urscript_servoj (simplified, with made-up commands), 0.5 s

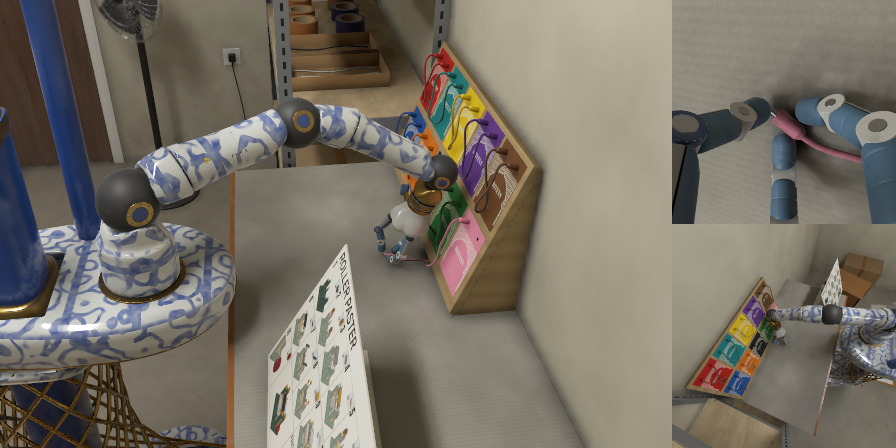R joints -27 73 -32 54 -135 -80 -156, 601 194 18, -34 19 -92, 81 -45 -39, 21, tips 0 -19 147, 16 9 146, -16 9 146. Torso joints 585. Base. Camera 326 -1026 963, 10 81 -57, 99 -13 -1
servoj([-0.4754, 1.2727, -0.5499, 0.9409, -2.3511, -1.4037, -2.7291])
rq_move(217)
set_thumb([0.000, -0.019, 0.147])
set_index([0.016, 0.009, 0.146])
set_middle([-0.016, 0.009, 0.146])
set_torso([0.585])
set_base([0.000, 0.000, 0.0000])

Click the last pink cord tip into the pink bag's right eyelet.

servoj([-0.4757, 1.2750, -0.5498, 0.9419, -2.3511, -1.4014, -2.7281])
rq_move(255)
set_thumb([0.000, -0.023, 0.147])
set_index([0.005, 0.004, 0.145])
set_middle([-0.006, 0.003, 0.146])
set_base([0.000, 0.000, -0.0003])
